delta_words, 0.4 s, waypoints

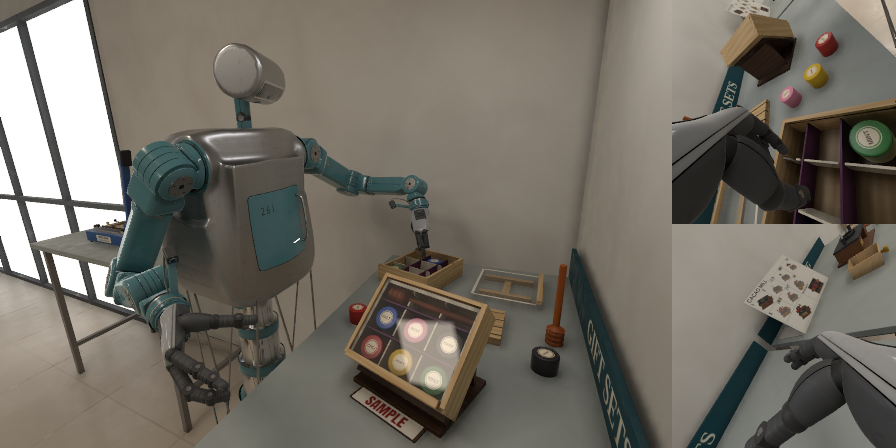R -157 291 422, 98 17 -9, -14 27 -95, 96, tips 15 -12 123, 21 106 124, 4 106 125. L 264 390 1068, 13 99 3, 6 -4 100, 31, tips 16 -15 124, 15 -78 126, 6 -43 73. Base. Camera 499, -1 26 97, 100 5 0

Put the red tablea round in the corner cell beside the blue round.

R right 0 L left 102 down 3 near 105 cw 6 tipleft 1 close 1t500500500i500500500m500500501 B500500500
